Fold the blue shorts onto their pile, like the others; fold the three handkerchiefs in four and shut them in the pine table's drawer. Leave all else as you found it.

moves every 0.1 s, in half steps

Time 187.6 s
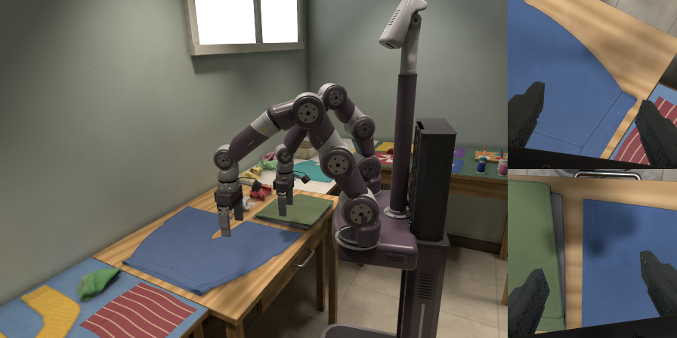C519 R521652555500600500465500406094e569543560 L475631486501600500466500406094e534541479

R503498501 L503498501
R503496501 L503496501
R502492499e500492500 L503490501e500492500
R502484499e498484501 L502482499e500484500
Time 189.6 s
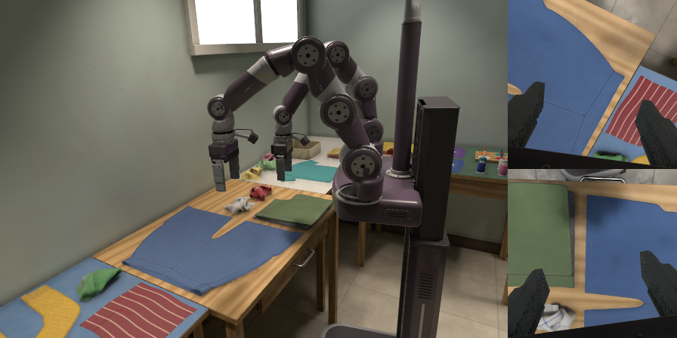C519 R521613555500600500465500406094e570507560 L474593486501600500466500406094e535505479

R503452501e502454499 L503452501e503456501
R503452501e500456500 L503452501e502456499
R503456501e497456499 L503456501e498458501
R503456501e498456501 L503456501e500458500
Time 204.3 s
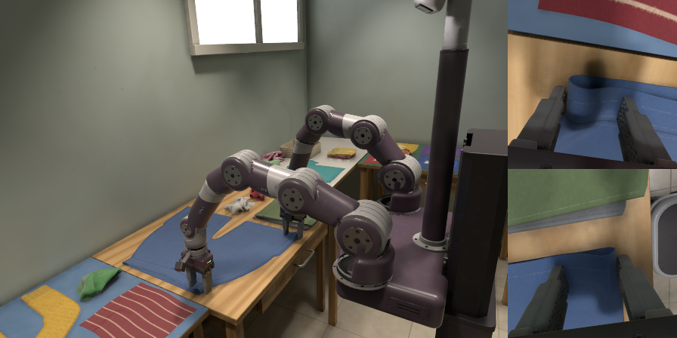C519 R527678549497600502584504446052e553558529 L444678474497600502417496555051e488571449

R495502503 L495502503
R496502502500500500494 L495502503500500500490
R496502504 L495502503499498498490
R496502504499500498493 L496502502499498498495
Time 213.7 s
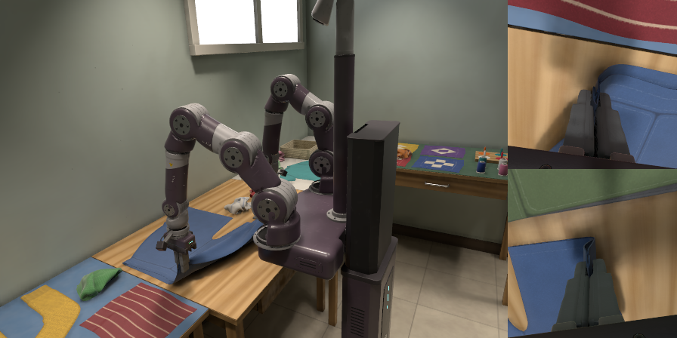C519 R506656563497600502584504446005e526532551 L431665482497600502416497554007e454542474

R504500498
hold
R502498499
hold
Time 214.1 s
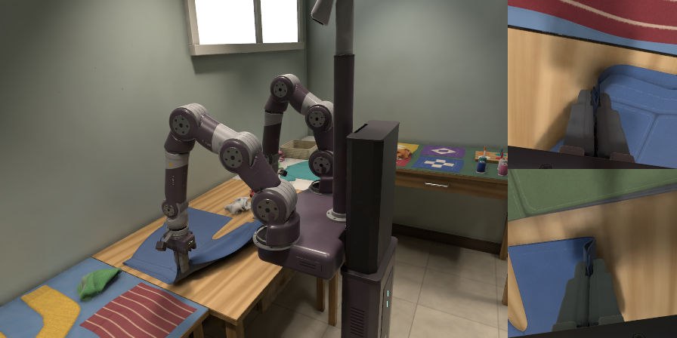C519 R506656563497600502584504445005e526532551 L431665482497600502416497554007e454542474

L502498499
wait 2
R495490503 L498494501
R488478508 L495488503
R483466511 L492482506
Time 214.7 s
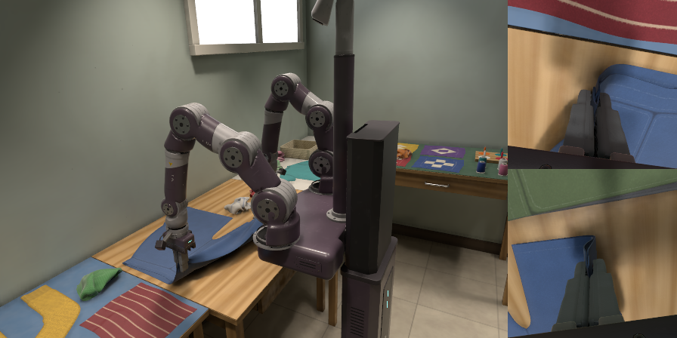C519 R505654563497600502584504446005e527531550 L430665483497600502416497554007e455541474

R477460516 L490478507
R473458518 L488478508
R471458519 L487480506
R471458519 L487480506
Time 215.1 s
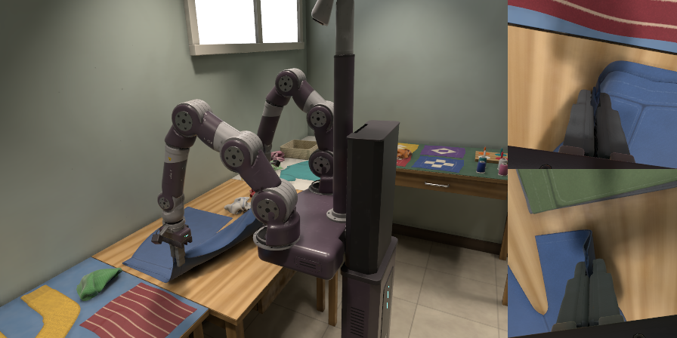C519 R499646567497600502584504445005e531527548 L428660484497600501416497554007e456539473

R471458519 L488480508
R471458519 L488482508
R470458520 L488482508
R470458520 L490482507
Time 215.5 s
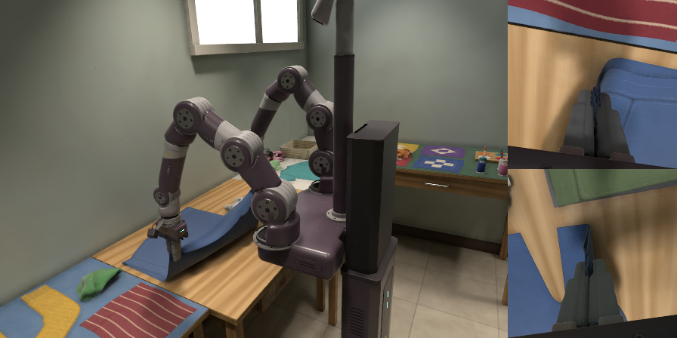C519 R492635572497600502584504445005e533525548 L424656486497600501416497554007e458538473

R470460520 L490482507
R470460520 L487482506
R470462520 L489484505
R471464519 L492486506
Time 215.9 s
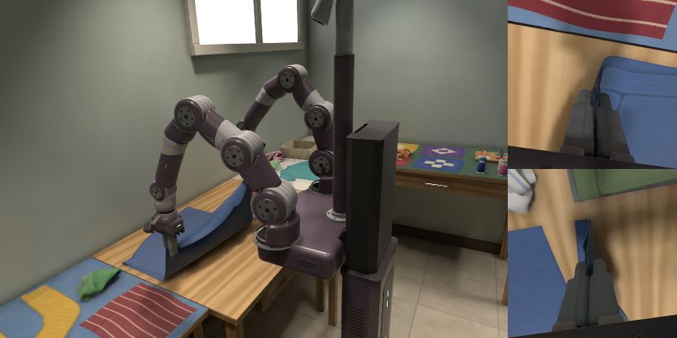C519 R485627576497600502584503445005e532524548 L422653488497600501416497554007e459537473

R474470515 L494488505
R481478512 L494492505
R488484508 L496494502
R496490504 L500496500
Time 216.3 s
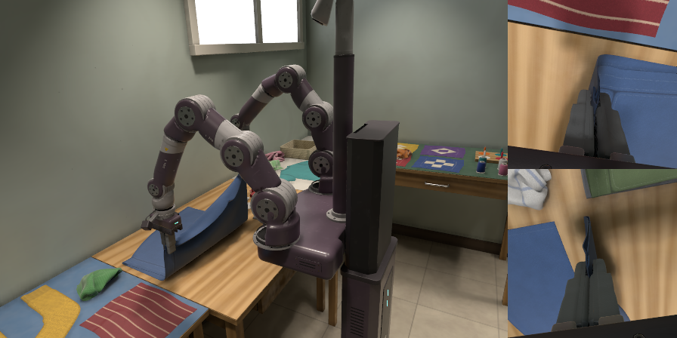C519 R480622579497600502584503445005e531524549 L420651489497600501416497554007e459536473

hold
hold
hold
hold
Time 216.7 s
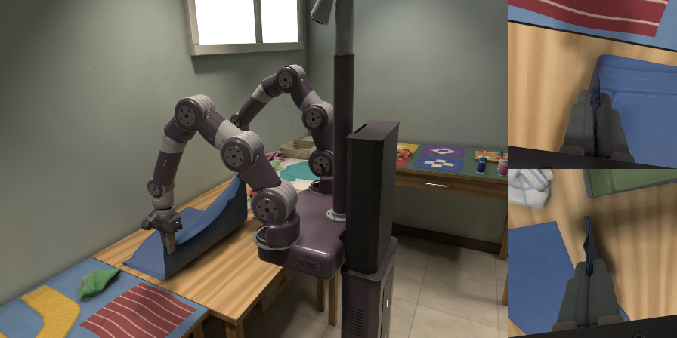C519 R480622579497600502584504445005e531524549 L420651489497600501416497554007e459536474

B505500500
B517500500
B532500500
B543499500
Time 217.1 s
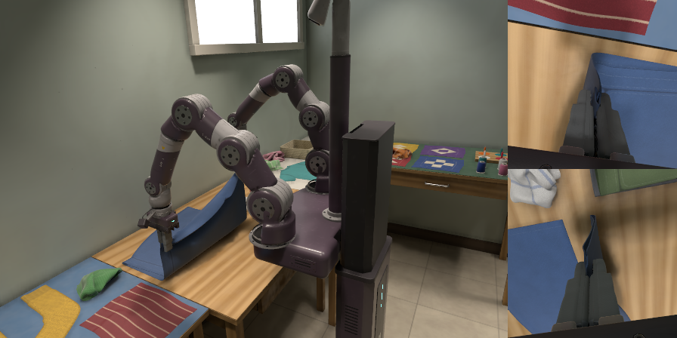C519 R475621582496600502584504445005e525524553 L415650492496600502416496554007e453537477

B547499500
B544500500
B533500500
B517500500
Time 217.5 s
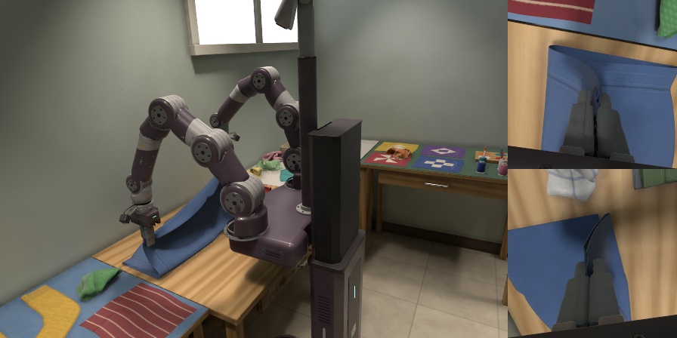C519 R457622594498600501584503445005e510524563 L398652504497600501416497554007e438536487

hold
hold
hold
hold
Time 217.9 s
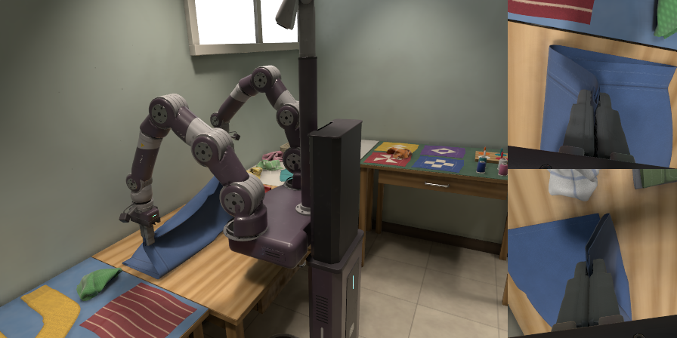C519 R459621593497600502584504445005e509524563 L399651503497600502416496554007e437536488

hold
hold
hold
hold
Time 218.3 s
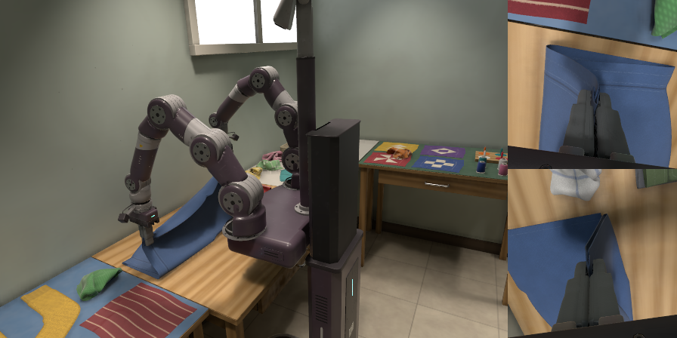C519 R458622594497600502584504445005e509524563 L398651503497600501416497554007e437536488

hold
hold
hold
hold
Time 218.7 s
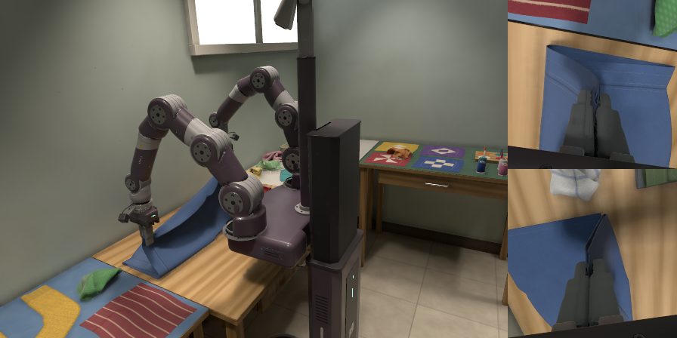C519 R458622594497600502584504445005e509524563 L398651503497600501416497554007e437536488

hold
hold
hold
hold
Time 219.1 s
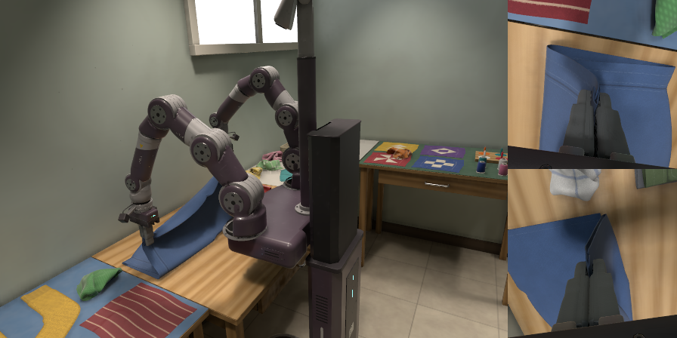C519 R458622594497600502584504445005e509524563 L398651503497600501416497554007e437536488

hold
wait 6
R494506505 L498502501
R485516510501500502500 L496506504
R473526518 L490510507
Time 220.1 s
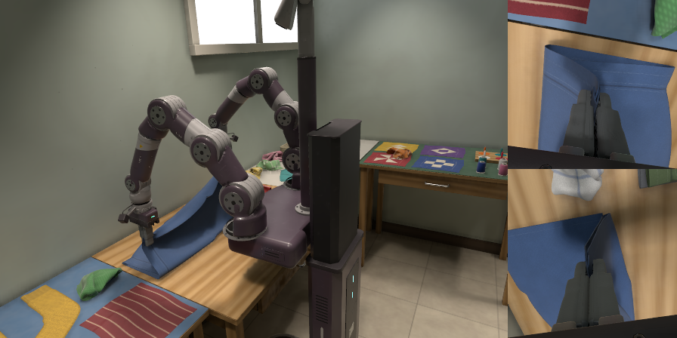C519 R457623595497600502584503445005e506525565 L397652504497600501416497554007e436537488

R466532521502500504500 L487512509
R462536523 L487512509
R464536522504500504500 L487514509
R466536521504500504500 L487514509
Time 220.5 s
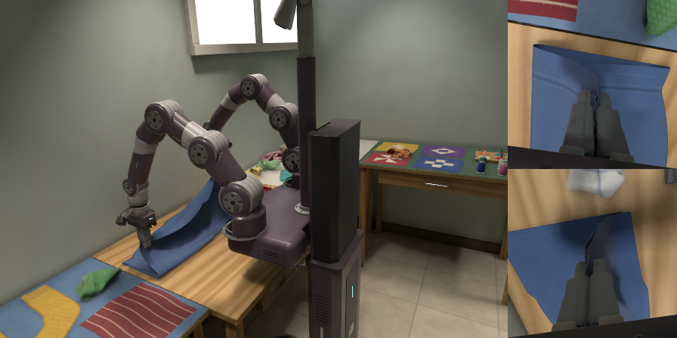C519 R448632600496600503584505445005e498531570 L394655506497600501416497554007e433541490

R466536521503500505500 L487514506
R467536523 L487514506
R467536523503500505500 L488514508
R466538521 L488514508
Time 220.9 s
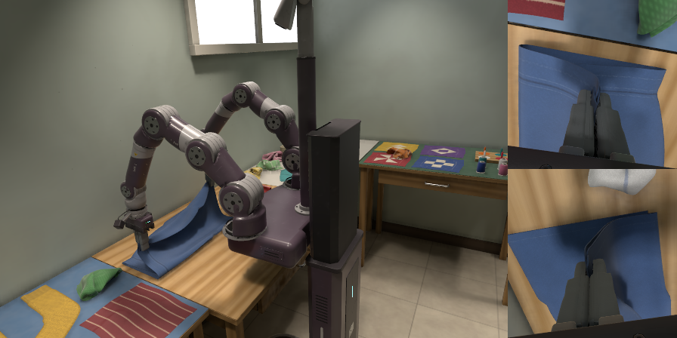C519 R441639605494600504584508446005e491538574 L391659508497600501416497554007e430544492

R468538521504500503500 L488516508
R468538521504500504500 L488516508
R465538520503500505500 L489516505
R466538521503500505500 L489516505
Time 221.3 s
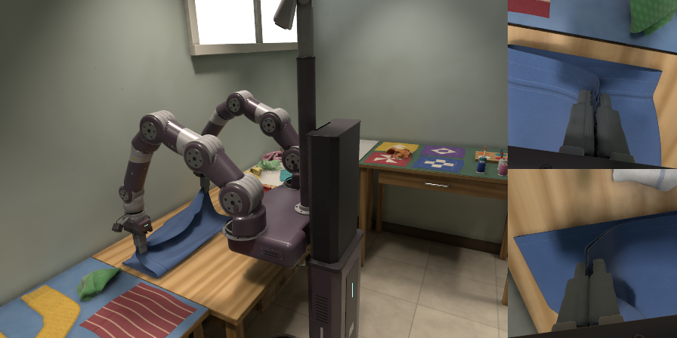C519 R433649610491599506583511446005e484547578 L388663510497600501416497554007e427549493

R468538521503500505500 L489516505
R468538521503500505500 L490516507
R468538521504500504500 L490516507
R470538520504500504500 L489518505
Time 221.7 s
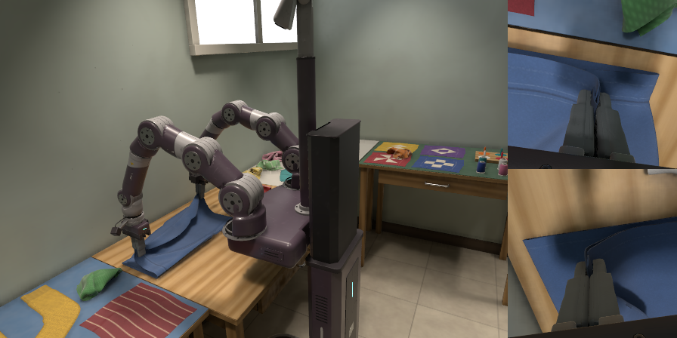C519 R425658615489599508583514446005e478556582 L385667511497600501416497554007e424553495

R470536517503500505500 L491516504
R474534515503500505500 L493516504
R479532515 L494514505
R480530514502500504500 L496514504
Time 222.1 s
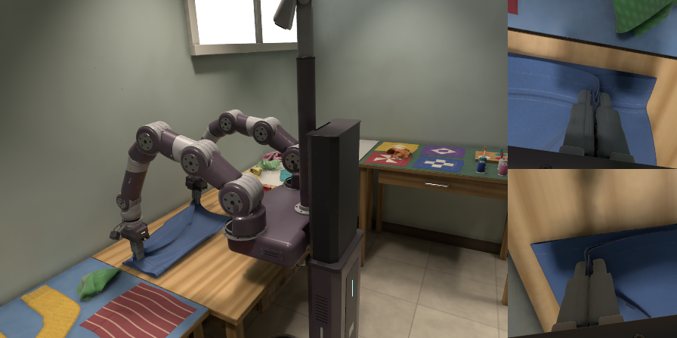C519 R420667618487599509583516446005e474566584 L383671513497600501416497554007e422557496

R481528512 L495512503
R485524510 L495512503
R487522509 L496510502
R488520508 L498508501
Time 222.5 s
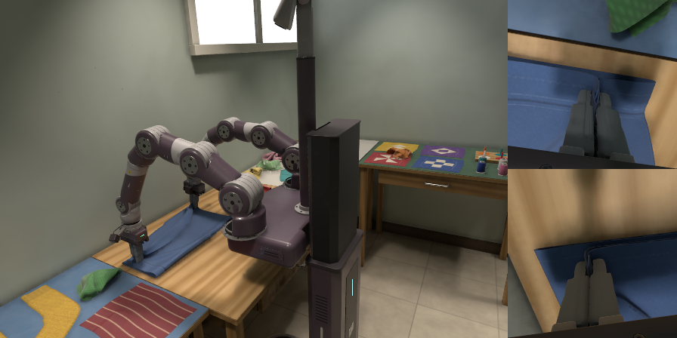C519 R416673621486599509583517446005e471573586 L382674513497600501416497554007e421560497

R492516506 L498508501
R496510504 L498506501
R499506503 L500502500
R500502500
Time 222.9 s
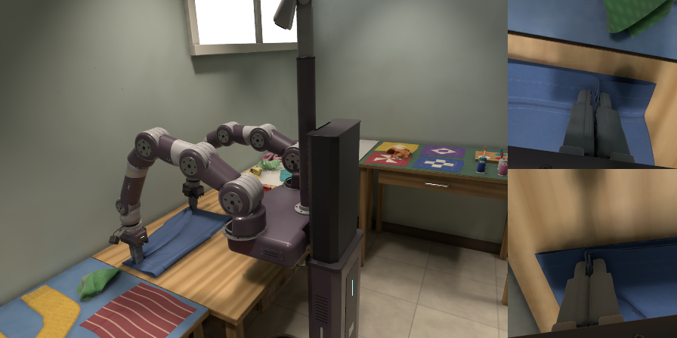C519 R414676622486599509583517446005e470577587 L381676514497600501416497554007e420561497

R500500500
hold
hold
hold
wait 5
